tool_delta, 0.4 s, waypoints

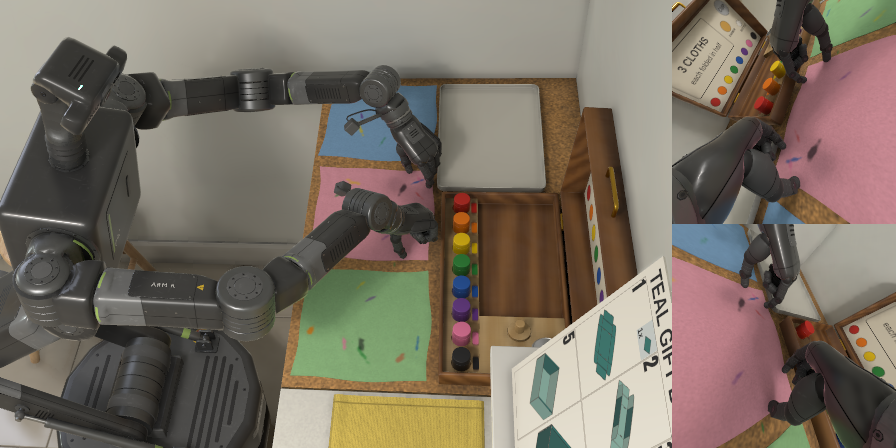R 43 1417 1116, 8 99 -7, 77 -2 64, 29, tips 15 16 125, 15 78 125, 6 44 74, -10 40 66, -21 39 60. L 64 1418 1304, 9 99 6, -64 2 77, 29, tips 15 -16 124, 15 -77 125, 6 -43 75, -10 -40 66, -21 -39 59. Base. Camera 1433, -6 77 64, 100 8 0

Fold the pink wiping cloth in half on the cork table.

R500500504500500500498t500503499i500497500m500500499r500500499l500500499 L500500504500500500499t500499500i500501500m500500500r500501500l500500500 B500500500
